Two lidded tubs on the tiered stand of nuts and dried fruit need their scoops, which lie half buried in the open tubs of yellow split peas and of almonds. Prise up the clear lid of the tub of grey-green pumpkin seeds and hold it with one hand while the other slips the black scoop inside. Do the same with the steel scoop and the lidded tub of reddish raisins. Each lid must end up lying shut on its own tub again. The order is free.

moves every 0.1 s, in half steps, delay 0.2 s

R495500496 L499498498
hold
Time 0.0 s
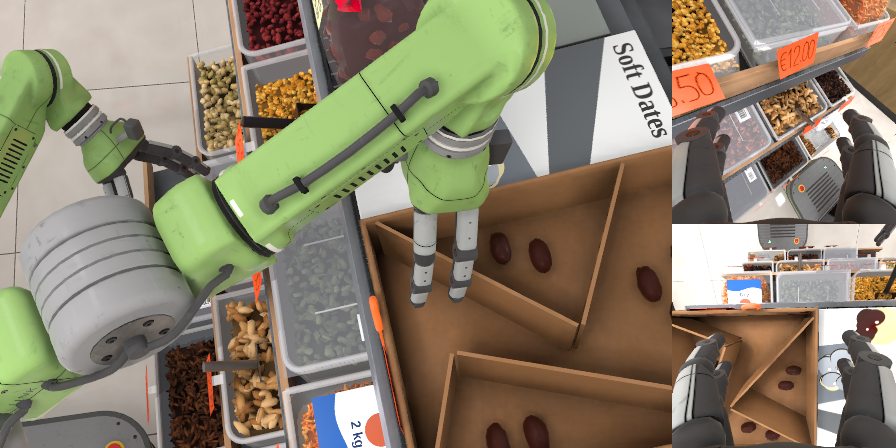C561 R530656337500600500483500599126t518426647i518574647m482574647r482426647e467621302 L454744391569560460458488410126t518574647i518426647m482426647r482574647e379728350

hold
L496500497
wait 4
R504490498492506486500t500503500i500497500m500497500r500503500 L494486510515506494500t500497500i500504500m500504500r500496500
R512480498485512472500t500509500i500491500m500491500r500509500 L487476523528510489500t500491500i500509500m500509500r500491500
R508476498481512465500t500512500i500488500m500488500r500512500 L485472526534512486500t500488500i500512500m500512500r500488500
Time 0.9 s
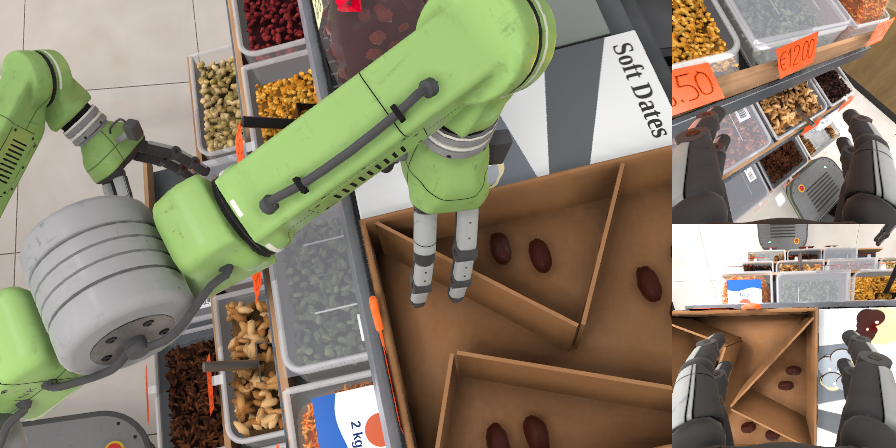C561 R531655337503600498485503599126t518427647i518573647m482573647r482427647e466621303 L454744392569561461456493410126t518573647i518427647m482427647r482573647e379728350

R499474498480510463500t500510500i500489500m500489500r500511500 L485474526534512486500t500489500i500511500m500511500r500489500
R488474499482508462500t500508500i500489500m500489500r500511500 L487474527532514487500t500492500i500511500m500511500r500489500
R478472501483506459500t500506500i500489500m500489500r500511500 L488474525533514489500t500494500i500511500m500511500r500489500
R462476502483502459500t500505500i500489500m500489500r500511500 L492474523533514489500t500495500i500511500m500511500r500489500
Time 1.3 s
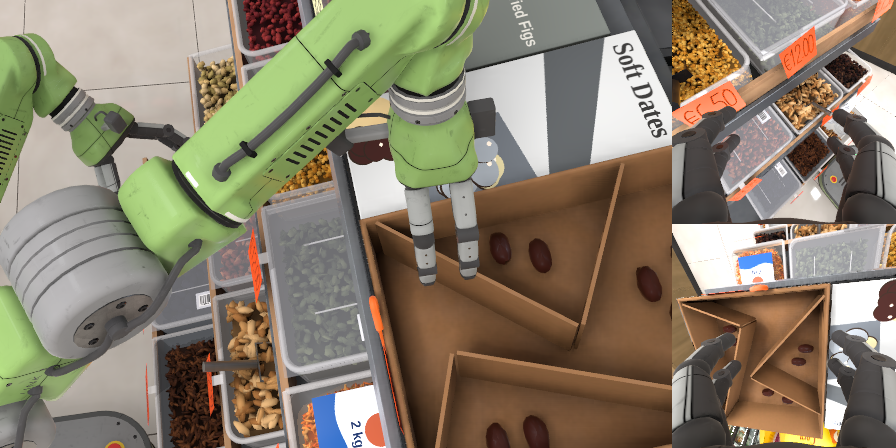C561 R533650337529594483495519598104t518440647i518559647m482559647r482441647e459627307 L451738399572562470449519416103t518560647i518441647m482441647r482559647e380729351

R447478503483496459500t500506500i500489500m500489500r500511500 L494476522534514491500t500495500i500511500m500511500r500489500
R432482500477490462500t500507500i500489500m500489500r500511500 L494478523535514493500t500493500i500511500m500511500r500489500
R421488497472484465500t500508500i500489500m500489500r500511500 L494478522535514493500t500492500i500511500m500511500r500489500
R419498494466480471500t500508500i500489500m500489500r500511500 L495478521535516493500t500491500i500512500m500512500r500488500
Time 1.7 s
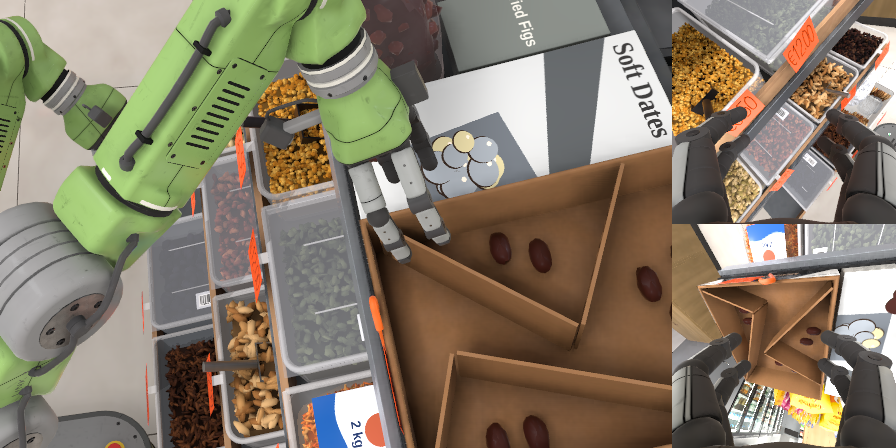C561 R525646338553581474501530595086t518446647i518548647m482548647r482452647e449639310 L451734404573564477443540428086t518554647i518452647m482452647r482548647e381729353

R421508488460478476500t500509500i500488500m500488500r500512500 L500480521533516494500t500491500i500512500m500512500r500488500
R426518485456478481500t500509500i500488500m500488500r500512500 L504482520534516495500t500491500i500512500m500512500r500488500
R433528486454478486500t500509500i500488500m500488500r500512500 L505482518535518497500t500492500i500512500m500512500r500488500
R441536487451480490500t500511500i500487500m500487500r500513500 L507482517533518498500t500489500i500505500m500505500r500495500
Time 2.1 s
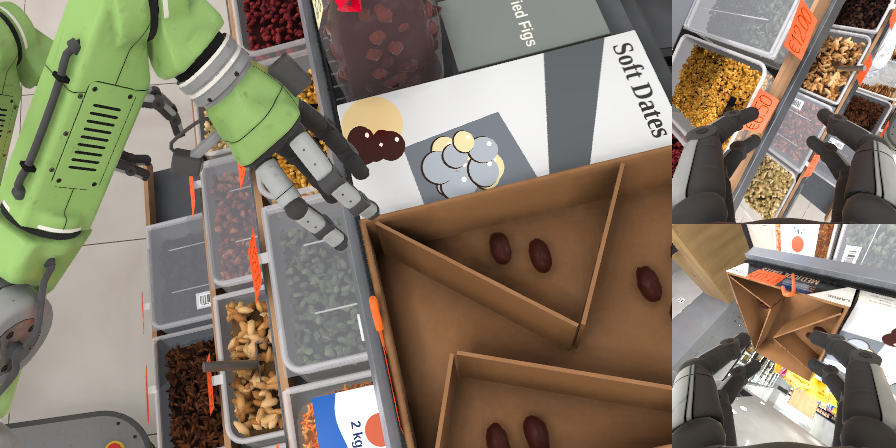C561 R507647336575557465494557582059t518458647i518533647m482533647r482467647e428660307 L450730410574565485437560450059t518542647i518467647m482467647r482533647e383731358

R445546487451482493500t500512499i500487499m500487499r500513499 L508484519533518498500t500488500i500506500m500506500r500494500
R450552488449482494500t500513499i500494499m500494499r500506499 L510486518533518498500t500488500i500504500m500504500r500496500
R456556490449482494500t500513500i500494500m500494500r500506500 L509486516532518501500t500497499i500507499m500507499r500493499
R463562490451482493500t500512500i500497500m500497500r500503500 L510486515532518501500t500489497i500519494m500519494r500481494
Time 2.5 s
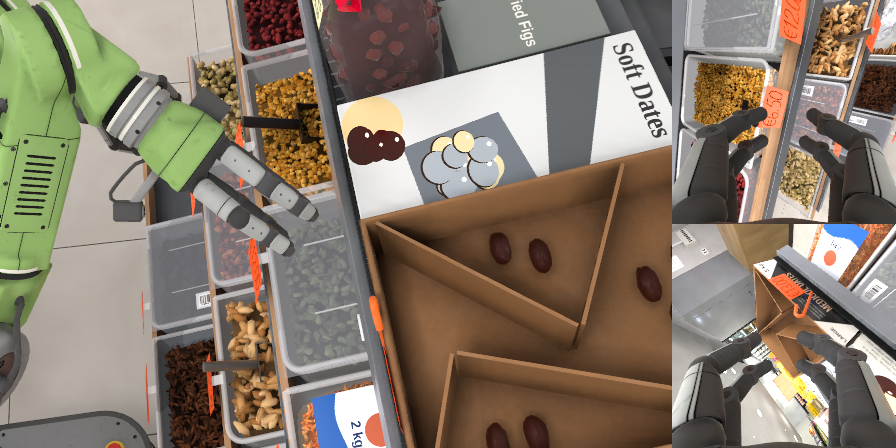C561 R497654334583540461489580559035t518470647i518520647m482520647r482480647e422677307 L452727414574567491433569473040t518530647i518474647m482474647r482526647e384732362

R468568492451482490500t500501500i500495499m500495499r500505499 L512486514532520501500t500498499i500502499m500502499r500498499
R475576495453478489500t500504498i500489496m500489496r500511496e480546468 L516488512532520501500t500490498i500510497m500510497r500490497e514512531
R480584502457476487500t500501500i500499500m500499500r500501500 L518490513531520503500t500501502i500491503m500491503r500509503
R484598509460470485500t500507499i500495499m500495499r500505499 L519492515531520503500t500501501
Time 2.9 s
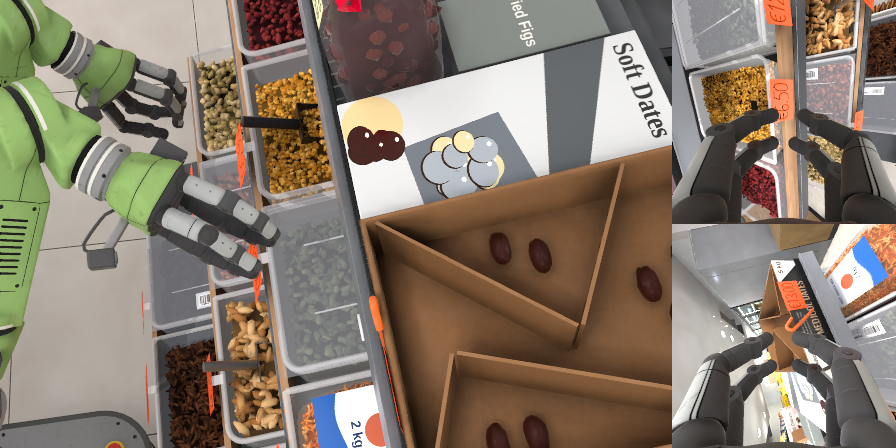C561 R489669333591518464489597520019t518480646i518514646m482514646r482486646e411699294 L455724418572569497431572503022t518522645i518484644m482484644r482516644e387733369

R489608513465468485500t500509498i500492497m500492497r500508497 L518492513531522503500
R491614514476468490500t500501500i500504501m500504501r500496501 L521492509530522504500
R491618514485468494500t500498501 L524494510530522504500i500498500m500498500r500502500
R492618511494468501500 L525494509529522507500
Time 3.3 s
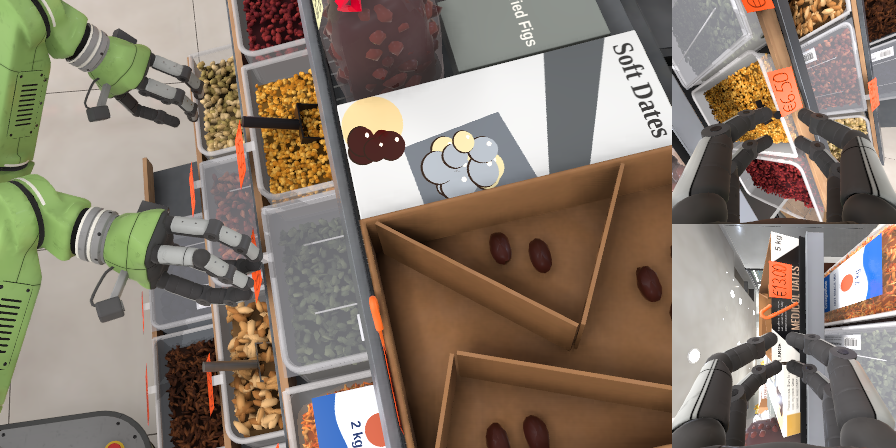C561 R487691337599501484498600494004t518488645i518508644m482508644r482492644e405712276 L460723421570572502431566531029t518523646i518478647m482478647r482522647e391734374

R492616507501470506500t500498501 L525494509529524507500
R489616501506474511500 L525496509529524507500
R488616495508478514500 L527498508528524505500
R484616488510480519500e483562452 L530498509526524506500e512498509
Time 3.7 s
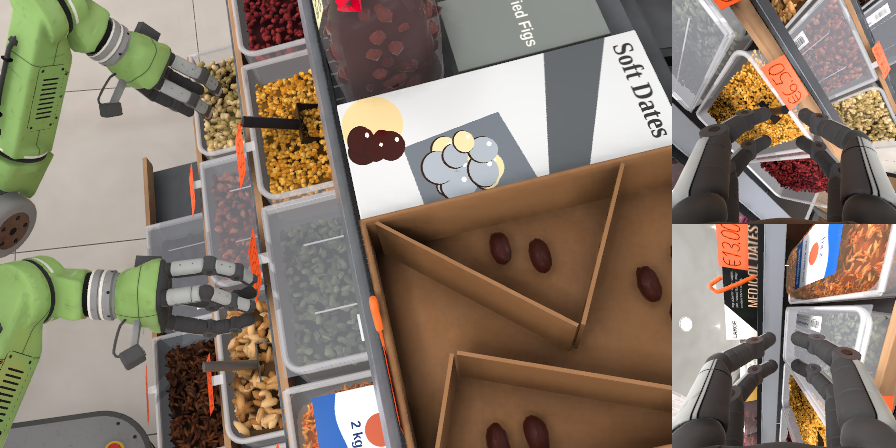C561 R486713339600503504497600492016t518484646i518516646m482516646r482484646e401718265 L465722424567574505435555553030t518523646i518477647m482477647r482523647e395734378

R483608484510484519500 L533500507527524508500
R489564488508490511500 L532500505527526508500
L532498505527526508500
L533502507525526509500
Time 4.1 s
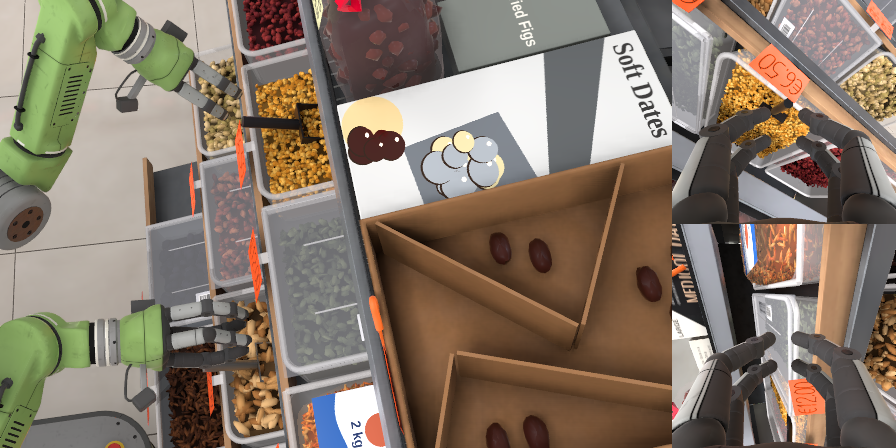C561 R483737338597515518485599499017t518484646i518516646m482516646r482484646e398728253 L473722426564577508446537576030t518523646i518477647m482477647r482523647e401732382

L537502505525526509500
L539502504524526510500
L538504502524526510500
L538504502524528510500
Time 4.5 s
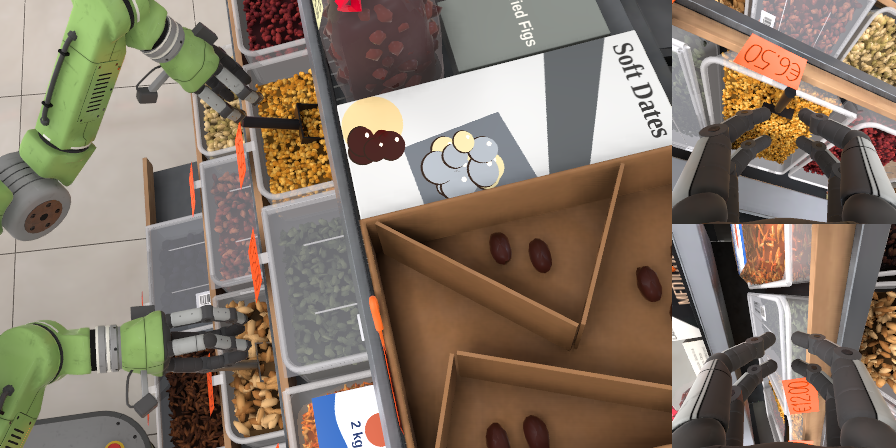C561 R483738338597515518485599499017t518484646i518516646m482516646r482484646e397728253 L481723428560580510461518590030t518523646i518477647m482477647r482523647e408731385

L535502502523526508500
L521500500515516506500
hold
hold
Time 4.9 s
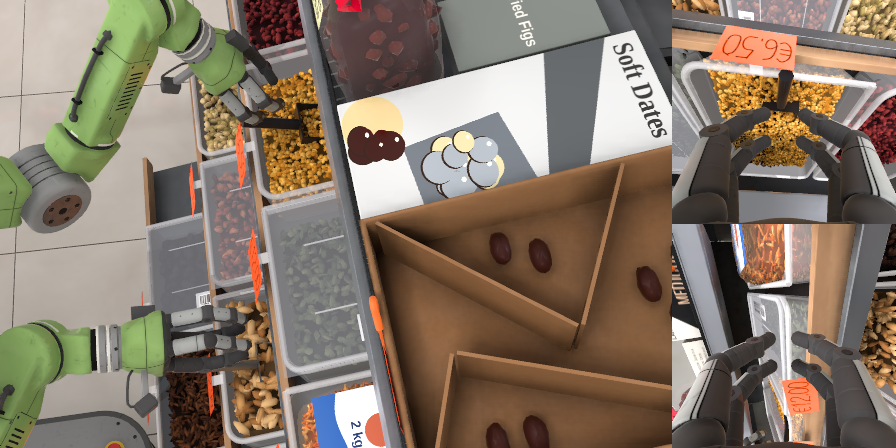C561 R483738338597515518485599499017t518484646i518516646m482516646r482484646e397727253 L488725429556582512476502597030t518523646i518477647m482477647r482523647e413730387

hold
R497500499
hold
L497498495
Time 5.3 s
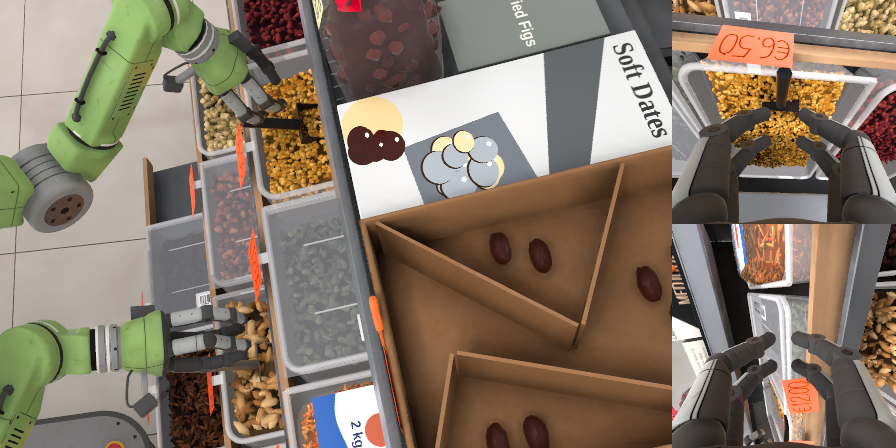C561 R483738338597515518485599499017t518484646i518516646m482516646r482484646e398728253 L488725429556582512477501597030t518523646i518477647m482477647r482523647e414730387

hold
hold
hold
R523502501498500508500 L512516501502504499500
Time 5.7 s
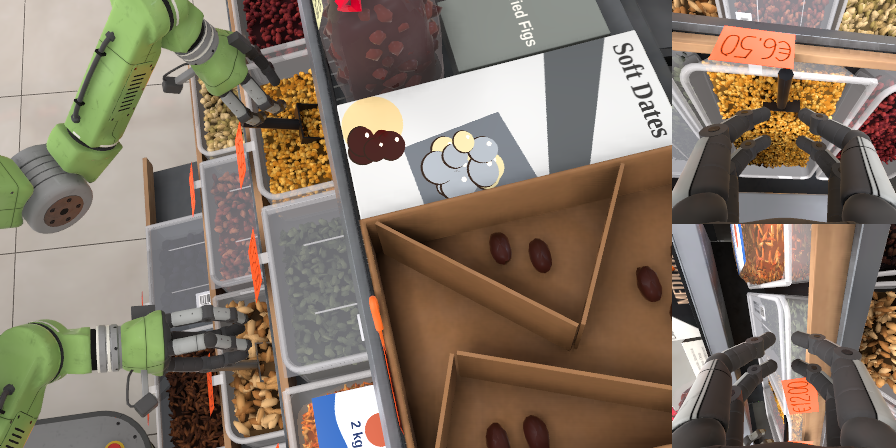C561 R483738338597515518485599499017t518484646i518516646m482516646r482484646e398728253 L488725428556582512477502597030t518523646i518477647m482477647r482523647e414730387

R548506504498500517500 L526534502502508499500
R556508506498500517500 L530540502502508499500
R549510506497500515500 L526534502502506499500
R531510503 L522530502502504499500
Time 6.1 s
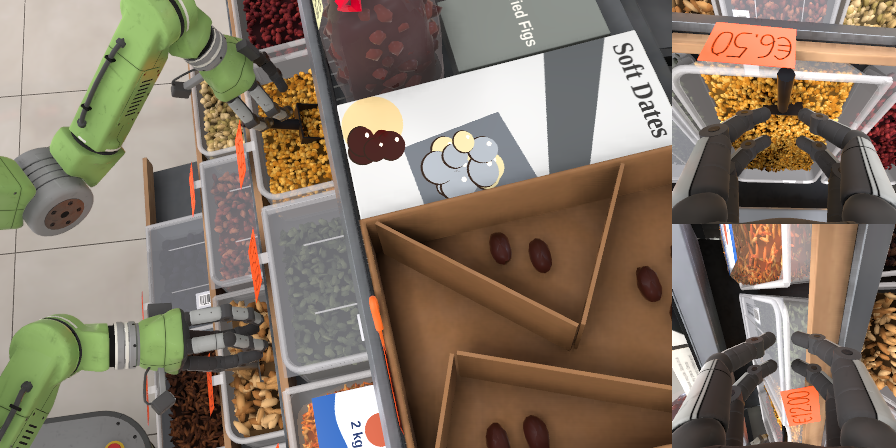C561 R491739339596524517476597497017t518484646i518516646m482516646r482484646e398727258 L493730429557582510481501598030t518523646i518477647m482477647r482523647e414732387

R513508500 L516524500
R505506497 L511518499
R503504496i500498500m500498500r500502500 L508512498t500498500i500503500m500503500r500497500
R501504497501502493500t500504499i500495499m500495499r500505499 L505508497t500496500i500505500m500505500r500495500
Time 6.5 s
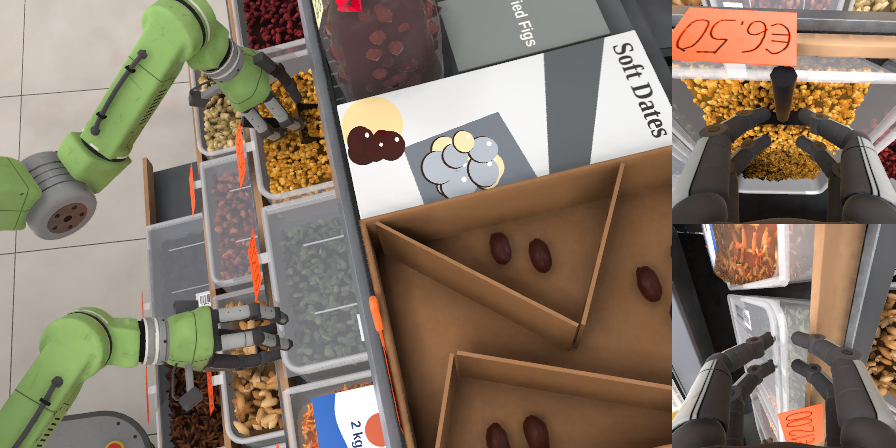C561 R496742340595528517473596496017t518483646i518516646m482516646r482483646e399727261 L497736430557582510483500599030t518523646i518477647m482477647r482523647e414733386

R499504498503502485500t500507498i500492497m500492497r500509497
R498506496506500477500 Lt500496500i500505500m500505500r500495500
R496506497504500470500i500494498 Lt500496500i500505500m500505500r500495500
R497506499504500470500m500494498 Lt500496500i500505500m500505500r500495500
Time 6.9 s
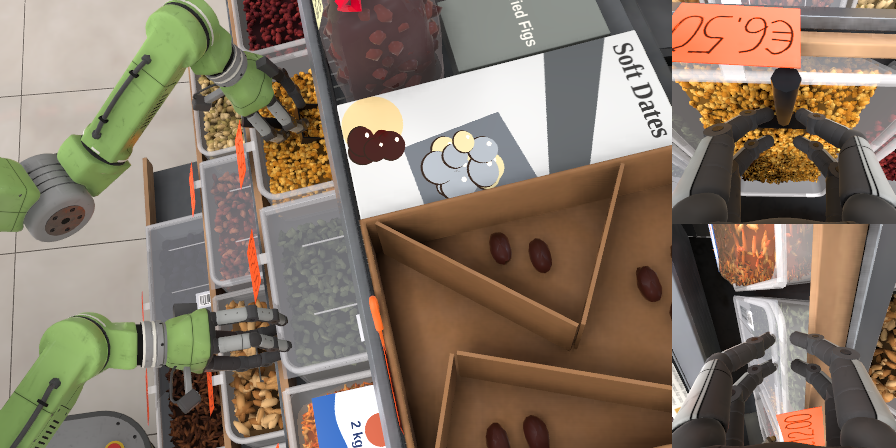C561 R496742339597518517483598498011t518485646i518512645m482514645r482485646e399729260 L498737429557581510483500599021t518519646i518482647m482482647r482518647e414734386

R497506499505500475500t500505498r500507498 Lt500496500i500505500m500505500r500495500
R496502497504500482500 Lt500501500i500501500m500505500r500495500
R496498497504500486500t500505498i500498500m500497500r500508498 Lt500501500m500505500r500495500
R495496498501500490500t500506498i500497499m500496500r500508497 Li500500499m500505500r500495500
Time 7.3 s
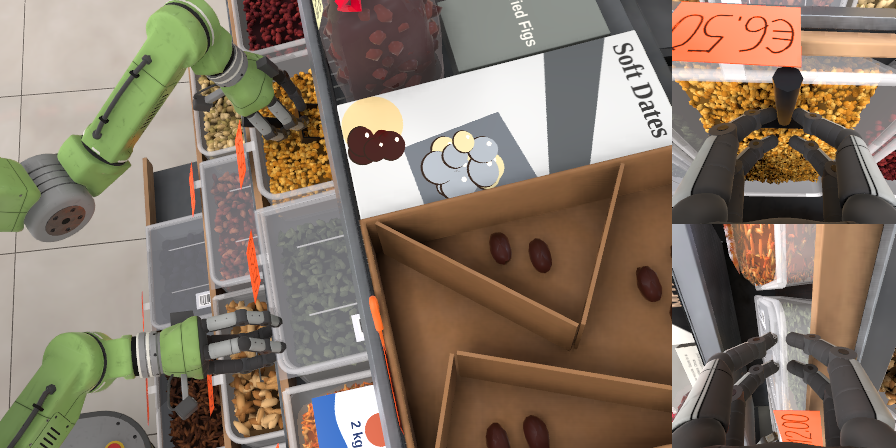C561 R495742339599499517500600501007t518487646i518510644m482510644r482487645e399733260 L498737429557581510483500599015t518516647i518485647m482487647r482513647e414734386

R495496498502500492500t500506498i500495499m500495499r500508497 Lm500505500r500495500
R496496497501500493500t500506498i500493497m500493498r500509496 Lm500505500r500495500
R499496498502500495500t500506498i500491497m500492497r500509497 Lt500495498i500507497m500506497r500494497
Rt500506497i500489495m500490496r500510496 Lt500485494i500522491m500520489r500480489
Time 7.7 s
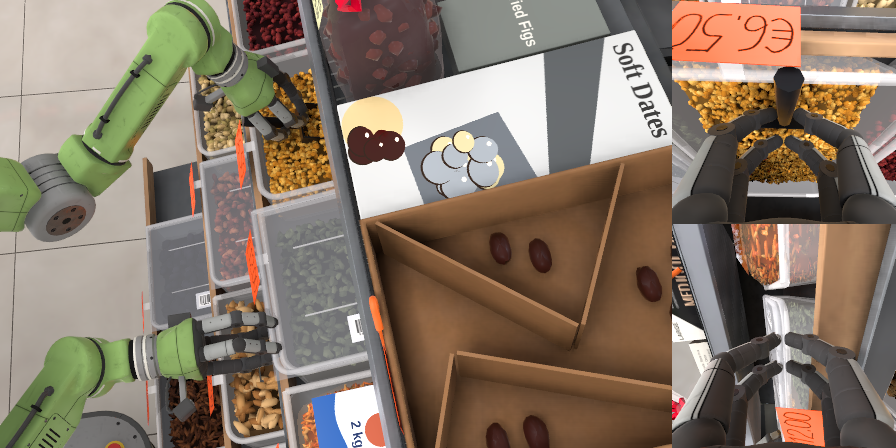C561 R494741339598493517507600502001t518491644i518508644m482508644r482491644e399734260 L498738429557581510483500599017t518517647i518484646m482493647r482507647e414734386

Rt500507497i500489495m500490496r500511496 Lt500475488i500534481m500532478r500468478
Rr500510496 Lt500473486i500537478m500534475r500466475
Rt500506498i500489495 Lm500534476r500466476
R500494500499500498500 L496496497501500502500
R497484499500500496500 L488486495498500513500
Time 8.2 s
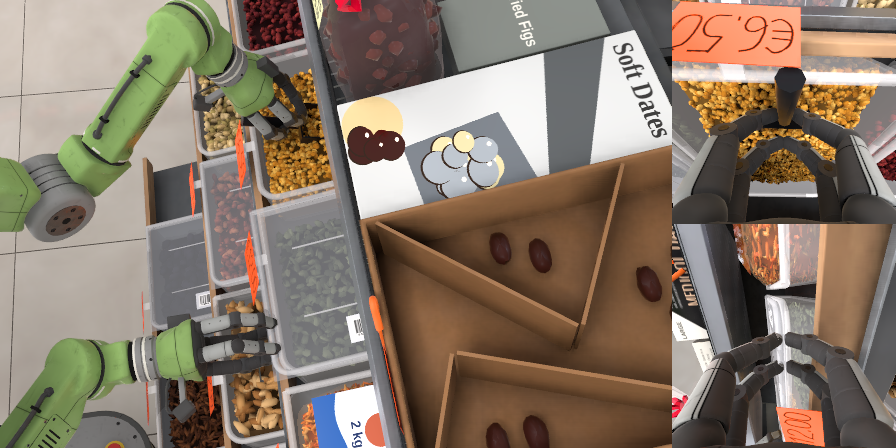C561 R494741339598492517507600503000t518491644i518507644m482508644r482492644e399734260 L498738429557581510483500599011t518515646i518487645m482495645r482505645e414734386

R496474497502502495500 L478472494495500521500
R502462499503502494500 L472466495496500527500
R506452499502500492500i500488494 L467462493496500530500
R508450498501500493500 L460462494496500530500
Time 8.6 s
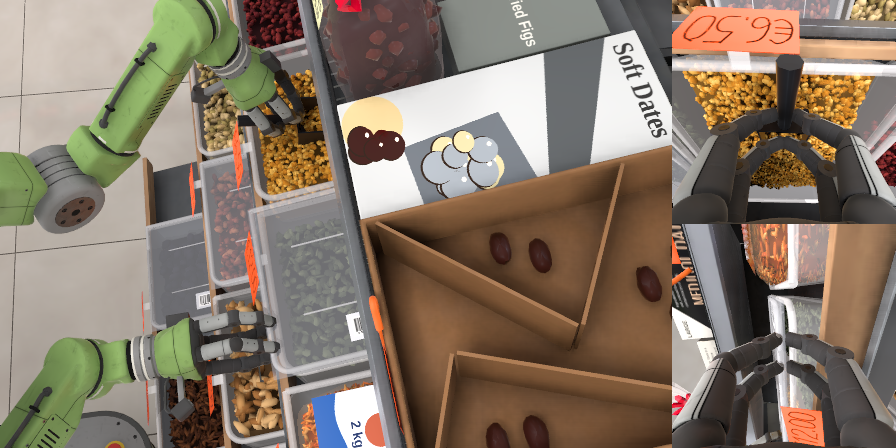C561 R494737339598489517510599503000t518491645i518507644m482508644r482492644e399734259 L496734429547588508483500599011t518515646i518487646m482495645r482505645e419728388

R512444501501500493500 L459462495496500527500
R519442501501500493500 L464454492498500517500t500482490i500526483m500535476r500465476
R529446503502502495500m500492497 L467450490499500510500t500508504i500492505m500497502r500503502
R540448506502502495500 L471446493t500503504i500496505m500501502r500499502
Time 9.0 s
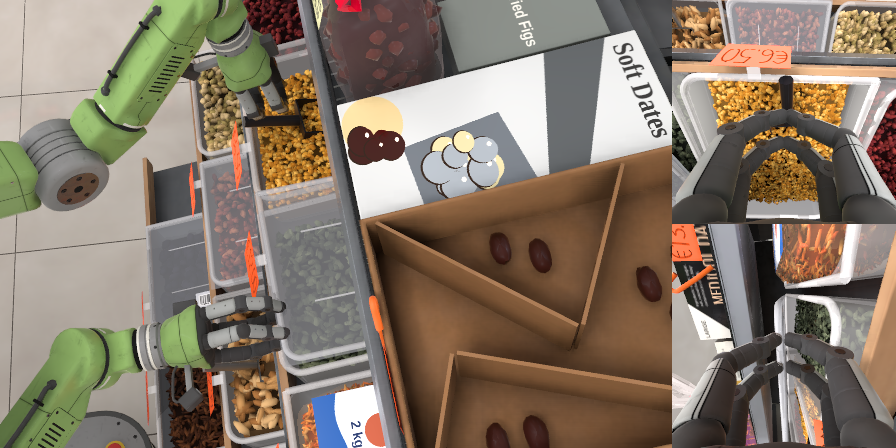C561 R497726340597484517515599504000t518491645i518507644m482507644r482492645e399733261 L488726428531595505483500599000t518507643i518497642m482495645r482505645e420713388

R547452507 L472446495501500497500i500497504
R549454506500500496500 L467446493501500490500t500498501i500502502
R544454506 L461446491503500485500t500495500i500503500
R526468502501500497500 L468464492t500495500
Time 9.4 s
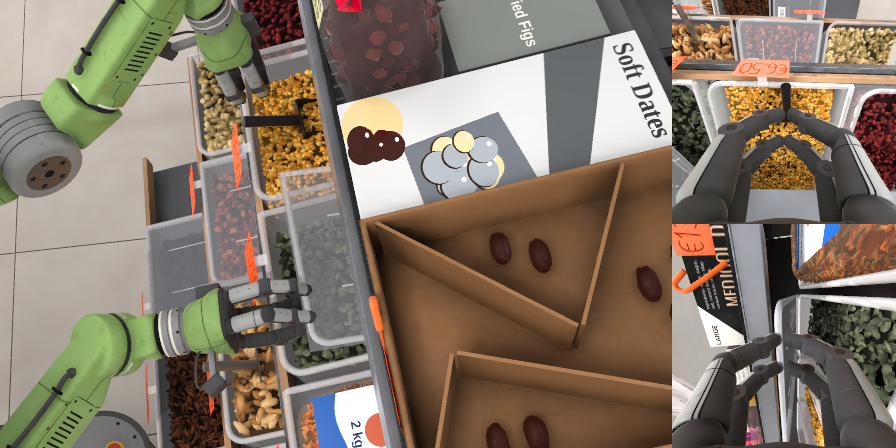C561 R508716341597481516519598504000t518491645i518506643m482507644r482491645e403732267 L482715427532594505483500599000t518510647i518494647m482493648r482507648e414703386

L485484494i500503499m500504498r500496498
Rm500494498r500511495 L496496497500500500500t500495498i500509497m500510496r500490496
R499500498 Lt500497498i500507497m500508497r500492497
Lm500507497r500493497
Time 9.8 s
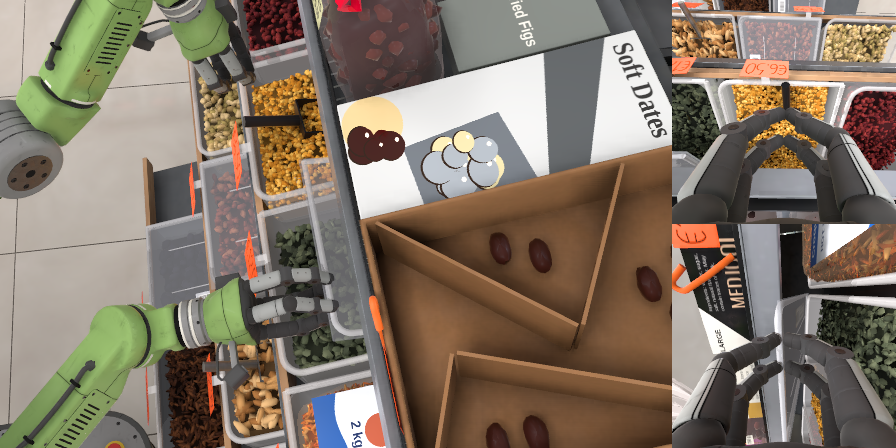C561 R511712342597480516520598505000t518491645i518506643m482507644r482491645e405731270 L478710426537593506483500599000t518507647i518494647m482494648r482506648e410702384

hold
hold
hold
L504508498502498495500t500498498i500503498m500504497r500496497
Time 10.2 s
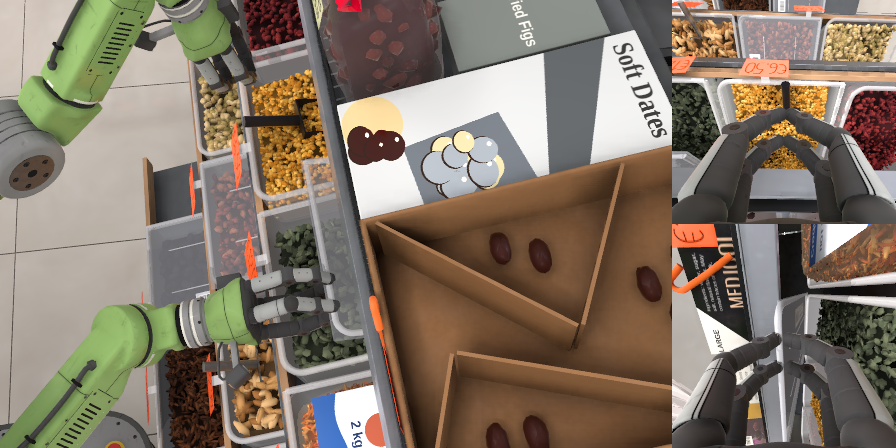C561 R511712342597480516519598505000t518491645i518506643m482507644r482491645e405731270 L478710426537593506483500599000t518508647i518495647m482494648r482506648e411702384

L513520502501496490500t500506500i500494500m500495499r500505499
L516526505502496487500t500514500i500483500m500485499r500515499e497538499
L516526505501496486500t500516500i500481500m500482500r500518500
L515524503501496486500
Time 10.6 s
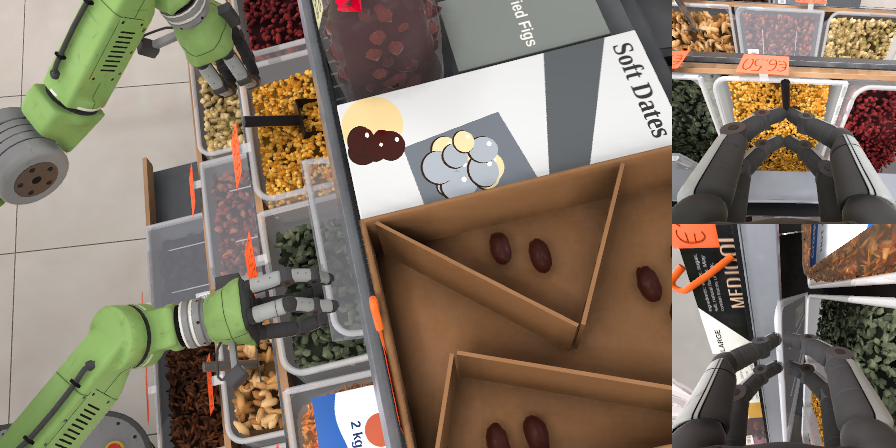C561 R511712342597480516520598505000t518491645i518506643m482507644r482491645e405731270 L480713427541591508481500598001t518510646i518494646m482492647r482508647e411707385

L515522503502496487500t500505500
L515524503502494487500
L515526503502494487500m500499500r500501500
L515526503502496487500
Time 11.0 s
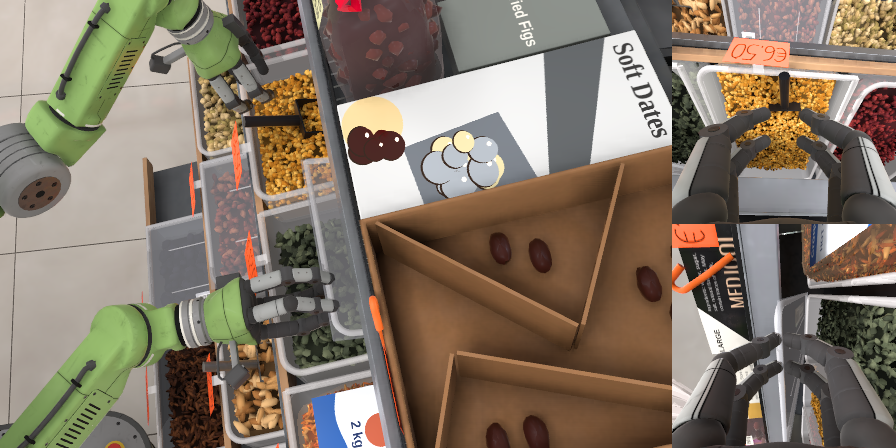C561 R511712342597480516520598505000t518491645i518506643m482507644r482491645e405732270 L484719428549587510478501598032t518524647i518476647m482476647r482524647e410714384

Rt500507496i500488494m500495499 L513522502501496488500m500501500
L507512501500498491500
hold
hold
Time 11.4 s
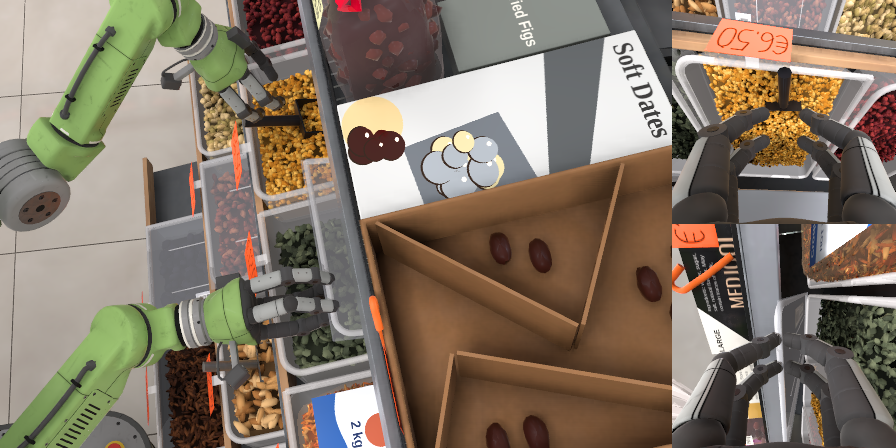C561 R511712342597480516520598505000t518491645i518506643m482507644r482491645e405732270 L488724430556582513475502597032t518524647i518476647m482476647r482524647e408722383

hold
L509518500502498495500t500497499i500504499m500504499r500496499
L522540502504498491500t500493498i500509497m500509497r500490497
L527546504504500491500t500499500i500501500m500501500r500499500
L525540505502500492500m500498501
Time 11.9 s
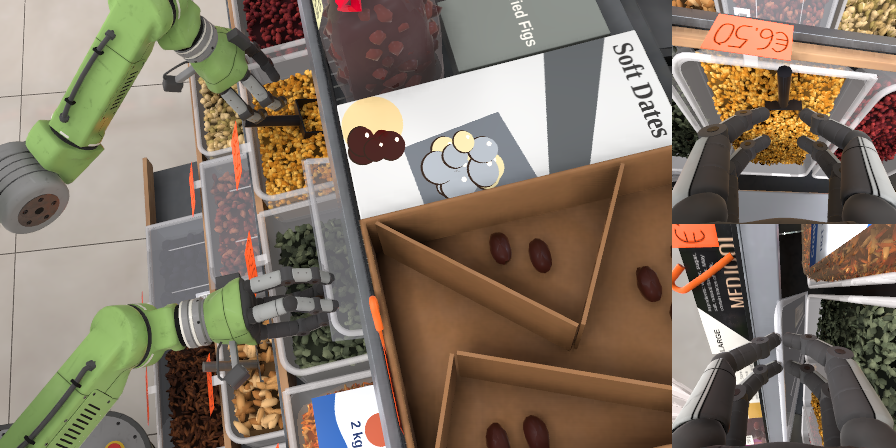C561 R511712342597480517520598505000t518490645i518506643m482507644r482491645e405732270 L490727430558580514474502597030t518523646i518477646m482478646r482523646e407725382

L520532503502500495500
L517526502
L514520501501500497500
L512514501t500497500i500502500m500503500r500497500
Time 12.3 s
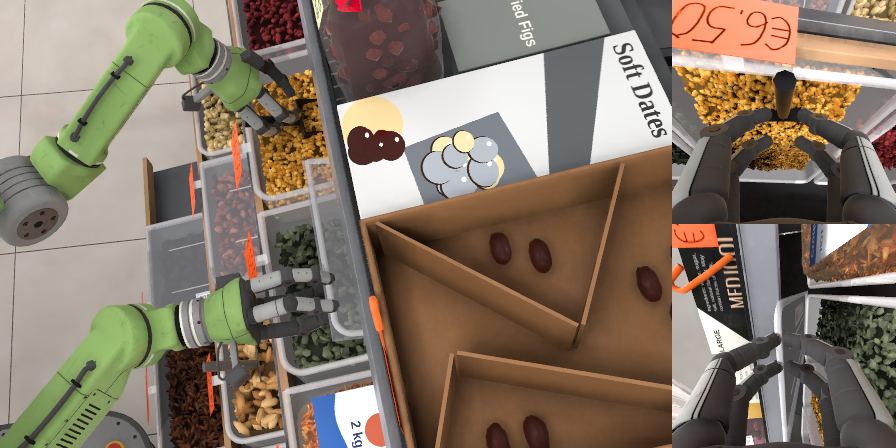C561 R511712342597480516519598505000t518490645i518506643m482507644r482491645e405732270 L495736431562577515475502597029t518523646i518478646m482478647r482522647e407729381

L506508499t500495500i500504500m500506500r500495500
hold
Lt500495500i500504500m500506500r500495500
Lt500495500i500504500m500506500r500495500
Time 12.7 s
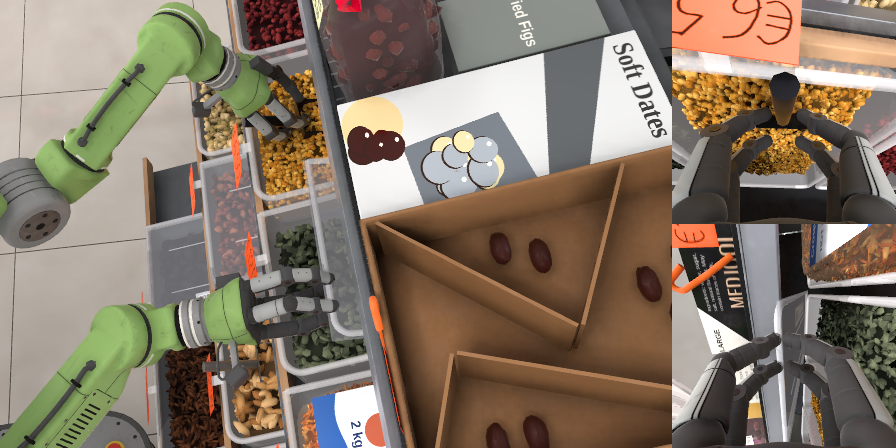C561 R511712342597480516520598505000t518490645i518506643m482507644r482491645e405732270 L498739432562577515475502597023t518519647i518480646m482481647r482520647e407730381

Lt500495500i500504500m500506500r500495500
Lt500495500i500504500m500506500r500495500
Lt501500500i500499500m500506500r500495500
Lt500501500m500506500r500495500
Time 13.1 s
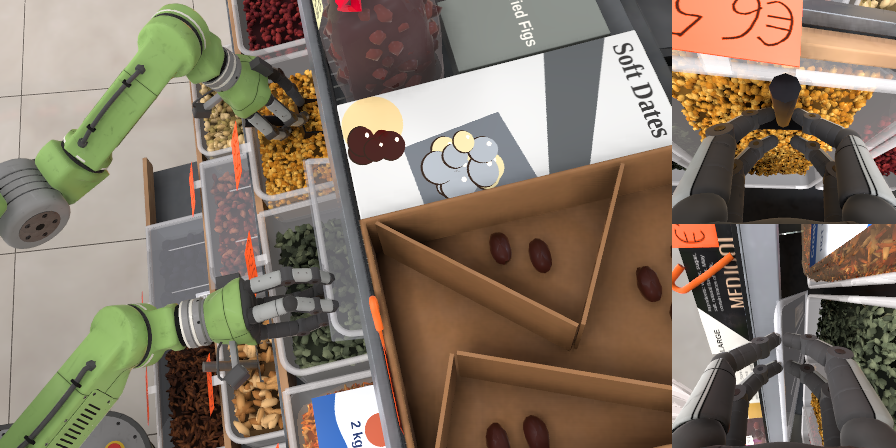C561 R511712342597480516520598505000t518490645i518506643m482507644r482491645e405732270 L498739432563577515475502597015t518515647i518483647m482488647r482514647e407730381

Lm500506500r500495500
Li500501500r500495500
Lr500495500
Lt500493497i500509497m500509495r500491496
